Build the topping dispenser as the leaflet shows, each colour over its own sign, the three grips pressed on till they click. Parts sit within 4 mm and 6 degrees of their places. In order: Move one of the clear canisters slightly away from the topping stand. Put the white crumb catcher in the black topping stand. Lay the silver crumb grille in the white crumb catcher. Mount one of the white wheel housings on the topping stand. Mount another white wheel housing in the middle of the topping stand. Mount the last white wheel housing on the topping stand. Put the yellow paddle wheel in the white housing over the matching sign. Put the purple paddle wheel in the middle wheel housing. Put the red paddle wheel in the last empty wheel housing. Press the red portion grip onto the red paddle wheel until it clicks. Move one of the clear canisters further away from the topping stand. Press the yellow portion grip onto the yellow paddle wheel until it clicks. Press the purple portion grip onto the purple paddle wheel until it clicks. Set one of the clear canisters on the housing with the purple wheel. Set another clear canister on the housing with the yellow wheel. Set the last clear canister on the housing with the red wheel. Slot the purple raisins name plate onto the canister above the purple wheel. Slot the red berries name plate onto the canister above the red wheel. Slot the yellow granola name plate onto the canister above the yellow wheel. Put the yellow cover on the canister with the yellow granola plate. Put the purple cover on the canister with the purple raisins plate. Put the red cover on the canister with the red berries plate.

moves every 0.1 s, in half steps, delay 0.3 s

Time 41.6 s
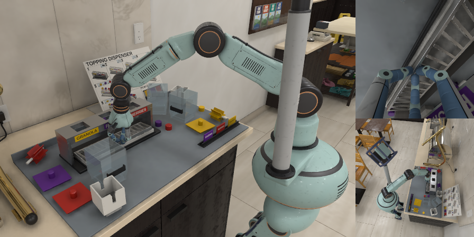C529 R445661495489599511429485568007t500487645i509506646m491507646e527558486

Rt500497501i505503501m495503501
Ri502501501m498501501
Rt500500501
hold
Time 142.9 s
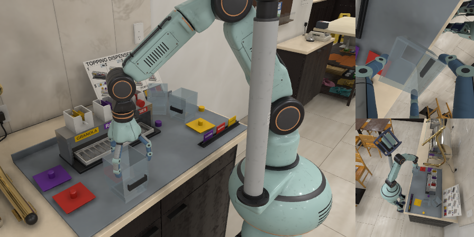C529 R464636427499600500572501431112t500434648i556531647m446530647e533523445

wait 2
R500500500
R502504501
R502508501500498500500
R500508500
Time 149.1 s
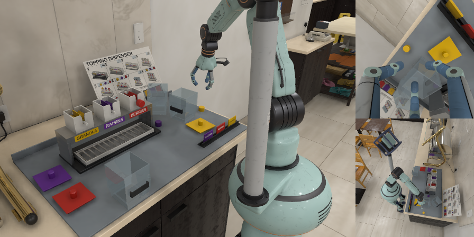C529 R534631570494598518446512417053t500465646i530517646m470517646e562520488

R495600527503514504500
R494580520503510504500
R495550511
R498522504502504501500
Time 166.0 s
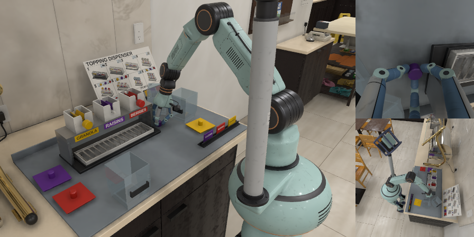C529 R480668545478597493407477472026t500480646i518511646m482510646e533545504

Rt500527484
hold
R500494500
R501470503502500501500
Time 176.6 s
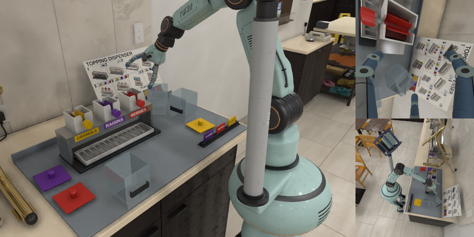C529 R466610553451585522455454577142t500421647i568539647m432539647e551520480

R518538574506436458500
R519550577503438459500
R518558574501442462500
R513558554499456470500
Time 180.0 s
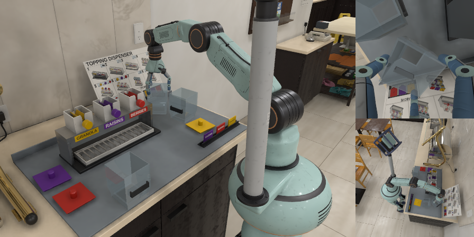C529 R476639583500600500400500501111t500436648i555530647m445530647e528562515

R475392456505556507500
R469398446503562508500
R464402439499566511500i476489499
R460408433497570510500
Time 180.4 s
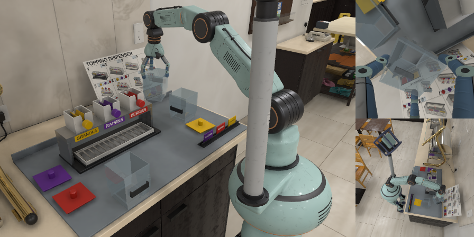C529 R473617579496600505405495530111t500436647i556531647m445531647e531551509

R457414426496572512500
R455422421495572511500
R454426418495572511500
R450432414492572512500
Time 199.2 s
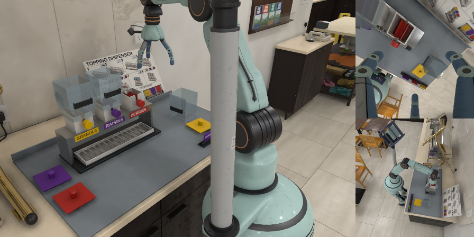C529 R482595543499600500563501578141t500421646i568539646m432540646e526528470

R576572559500496500500
R570578556
R557582547
R544584536
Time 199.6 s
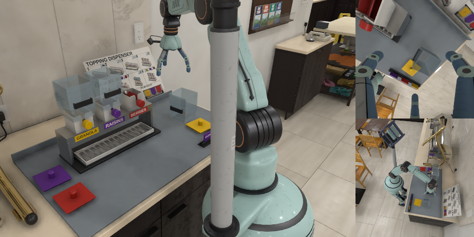C529 R497607555499600499562501579141t500421646i568539646m432540646e530531477

R526574520503498499500
R510558507
R502532501
hold
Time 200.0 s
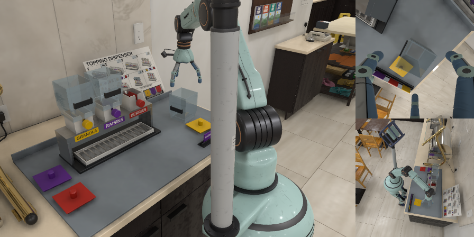C529 R510624566499600499561501579141t500421646i568539646m432540646e533538486

hold
hold
hold
R500518500t500506500i495497500m504497500
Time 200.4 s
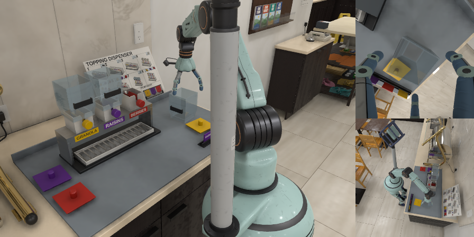C529 R511633567499600500560500580141t500421646i568539646m432540646e533540488

R498534499
R497540501t500505500i495497500m504497500
R499534502t500503500i496497500m504497500
R500522500i495497500m504497500
Rt500502500i495497500m504497500
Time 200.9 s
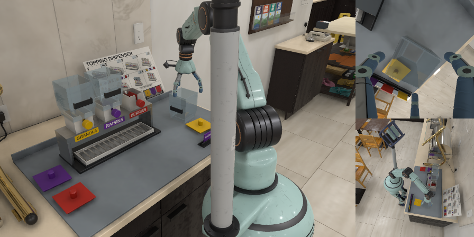C529 R511636567500600500560500580132t500426646i564537647m436537647e533541489

Rt500503500i495497500m504498500
Rt500504500i495497500m505498500
Rt500504500i495497500m505498500
Rt500504500i500500501m501500500
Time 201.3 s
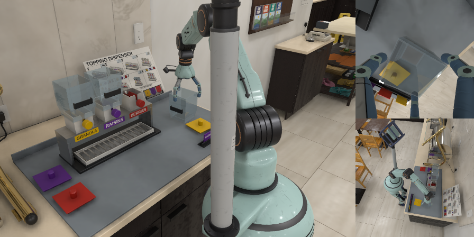C529 R511641567500600500560500580122t500429646i558534646m440534647e532543491

Rt500503500i500501500
Rt500503500
Rt500500501i499500500m501499500
Rt500505501i490494501m510494501
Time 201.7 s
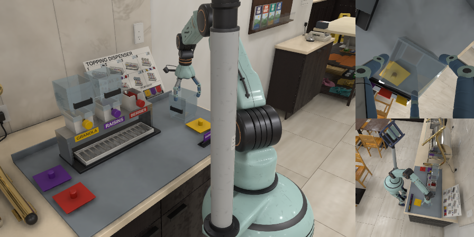C529 R511641567499600500560500580116t500435646i557532647m443533646e532543491

Rt500513501i481489501m519489501
Rt500519500i475486500m526486500
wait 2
R496470498498498499500
R488438494498492499500
R471414483500480500500i476488499
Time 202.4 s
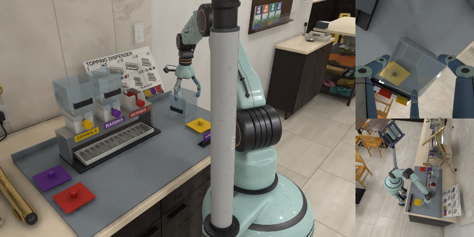C529 R511641567499600500560500580110t500437647i555531647m444531647e532543491

R454404472500468500500
R441400466500458500500
R434402462500452500500
R431406460500448500500
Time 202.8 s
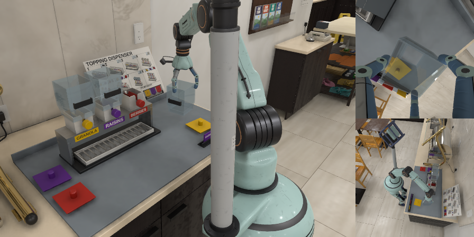C529 R507627564500600500551500586110t500437647i555531647m445531647e532539487

R429408459500444500500
R425410457499442502500
R423414456497442501500
R422416456498442499500
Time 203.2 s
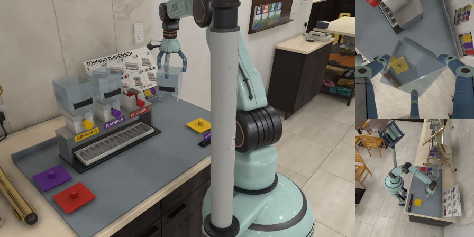C529 R492606556500600501516499599110t500437647i555531647m444531647e528533478

R418420454500442500500
R415428450500444500500
R414438449500448500500
R419462452499456502500
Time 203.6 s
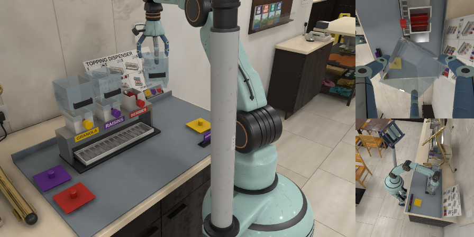C529 R475587546500600500472500596110t500437647i555531647m444531647e522532473

R429488459499466502500
R448524469498472499500
R469554482500478500500i476489499
R487564491499484502500
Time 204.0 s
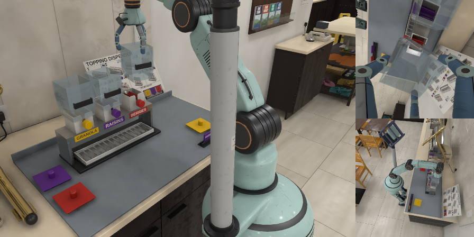C529 R458577536500600501440499580110t500437647i555531647m444531647e514535472

R497556496499488502500
R500532500
hold
hold
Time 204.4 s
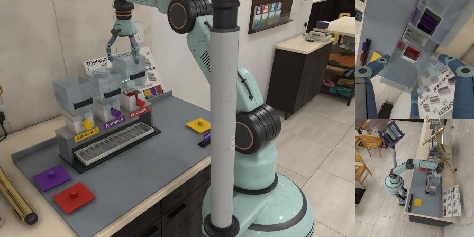C529 R452588532500600500428500570110t500437647i555531647m444531647e511536470

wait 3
R500500500
R500502500
R500506500
R500508500498498499500
R501510498
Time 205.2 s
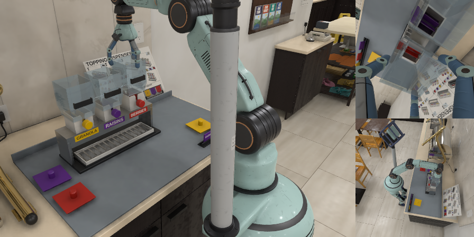C529 R451590532499600500427500569110t500437647i555531647m444531647e511535469

R500510500500500500500
R500510500
R500510500
R501510498
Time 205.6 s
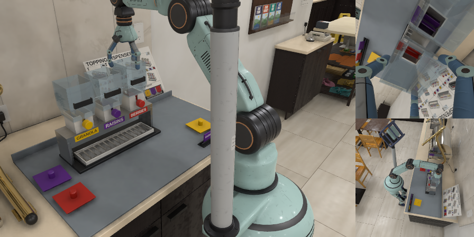C529 R451592532500600499427500568110t500437647i555531647m444531647e511535470

R501510498
R500510500i475490499m525488499
hold
R500502500
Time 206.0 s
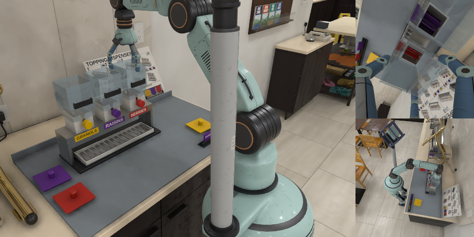C529 R451595532500600500427500568110t500437647i555531647m444531647e511535469

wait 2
Rt500510501i485493501m516493501
Rt500502500i497499500m503499500
R500500500t500498500i502501500m499501500
R500498500t500496500i503502500m497502500
R499494502t500492500i506503500m494503500
R499490502i506503500m494504500
R500474500i503502500m498502500
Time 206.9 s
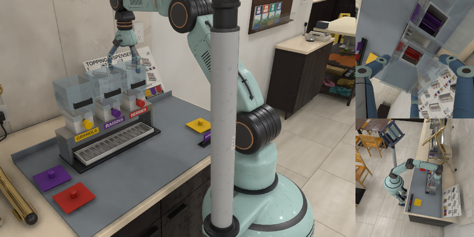C529 R451596532500600499427500568114t500436647i556532647m443533646e511535469

R500456500
R500448500
R500452500
R500470500
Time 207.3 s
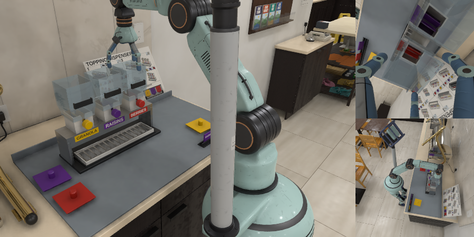C529 R451591532500600500427500568127t500429647i562535647m438536647e511535469

hold
hold
B500499500
B497496500
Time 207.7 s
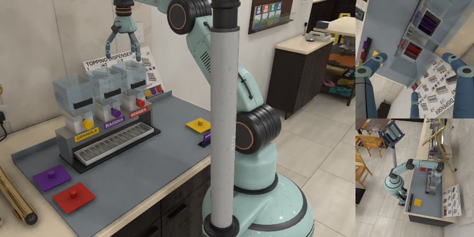C529 R451583532500600500427500568126t500429647i561535647m438536647e510536470

B491491500
B484484500
B477478500
B472473499
B470469499
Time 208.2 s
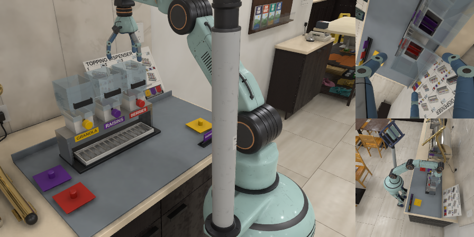C529 R453584532500600499427500568126t500429647i561535647m438536647e512536470

B468467500
B466466500
B466466499
B468468499
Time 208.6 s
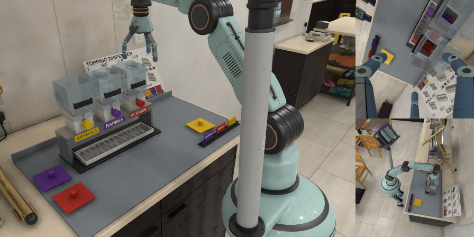C529 R470583532500600500427500568126t500429647i561535647m438536647e528537471

B471471500
B475475500
B480480500
B486486500
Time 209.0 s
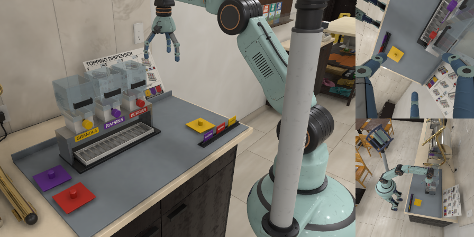C529 R491583533500600500427500568126t500429647i561535647m438536647e549536471

B493492500
hold
hold
hold
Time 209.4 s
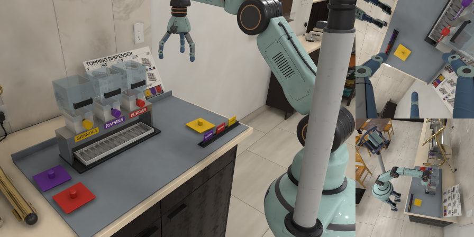C529 R505583533499600500427500568126t500429647i561535647m438536647e563536471

hold
hold
hold
hold
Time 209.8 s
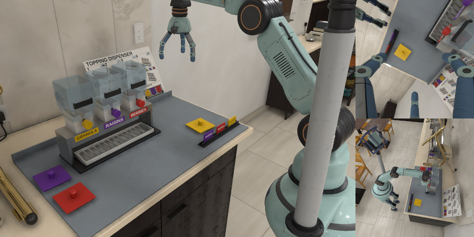C529 R504583533500600500427500568126t500429647i561535647m438536647e563536471

R513508488500490500500t500507500i495497500m505497500
R530520477502478501500t500513500i490494500m510494500
R543542468503460504500i490494500m510494500
R551568461504446505500i490494500m510494500
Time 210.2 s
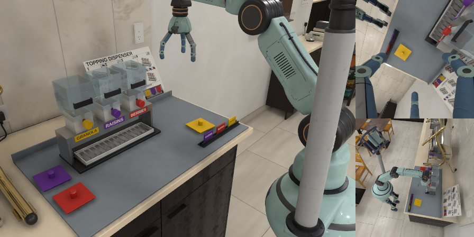C529 R504583533500600500427500568126t500429647i561535647m438536647e563536471

R551580461505434503500t500504500i490494500m511494500
R549584462508426502500t500503500i491495500m509495500
R545582465508426502500t500505500i496498500m504497500
R544578466509424500500t500507500i497498500m503498500
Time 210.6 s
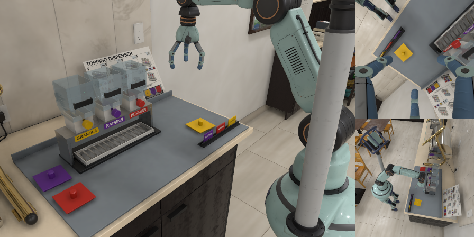C529 R512593527497600501411497546102t500441647i551529647m449530647e572526462

R540574469509424500500t500499500i497498500m503498500
R539576468509424500500t500503500i489494499m511494499
R538576470510426498500t500503500i499500500m501500500
R538580470513424497500
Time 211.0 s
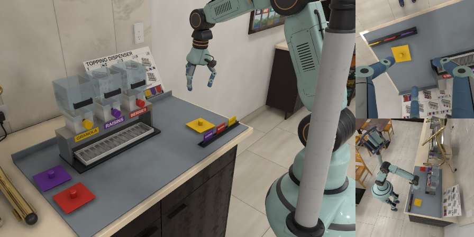C529 R522611519494600506401494491087t500446647i544525647m456525647e580520455

R540582471513424497500t500501499i502501500m498501500
R540586469513426497500t500502500i502501500m497501500
R539594468513430497500
R534592473511438497500
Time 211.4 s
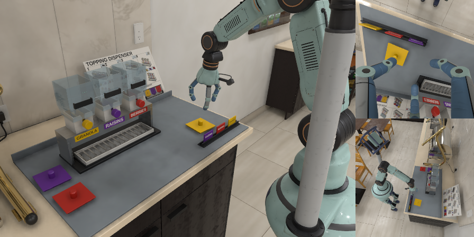C529 R530628513490599509422498438079t500450647i540523647m461523646e583518452

R525578481509454496500
R516560490506470496500
R507534495503486499500
hold
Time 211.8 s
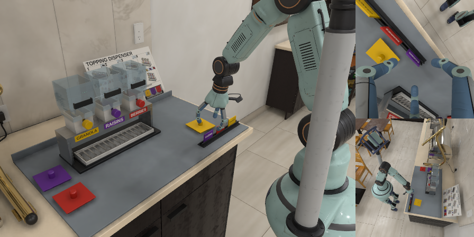C529 R538648507487598512463506407080t500451647i541524647m458524646e581520456

R500500500
hold
hold
R500512504502500501500
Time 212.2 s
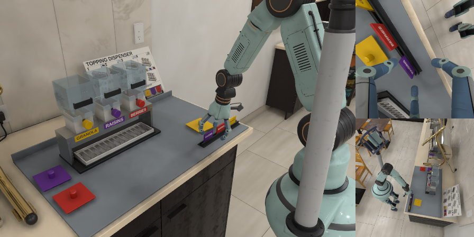C529 R541656505486598513476509403080t500452647i541524647m458524646e578522460

R499526506
R499530506
R497526505
R498516504
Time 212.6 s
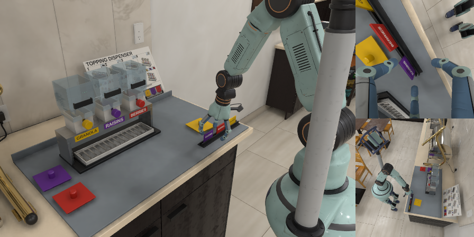C529 R541658506486598514476510403080t500452647i541524647m458524646e578523460

hold
hold
hold
Rt500512500i490494500m511494500
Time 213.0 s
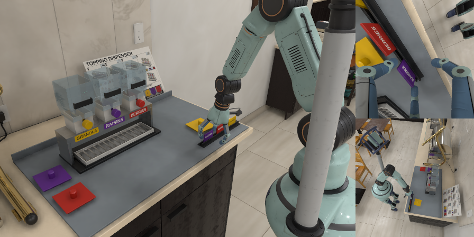C529 R540662507486598514476510404080t500452647i541524647m458524646e575526464

hold
Rt500501499i498499500m502500500
Rt500503499i495497499m505496499
Rt500509497i490494497m511491497
Rt500515497i484491495m517489495
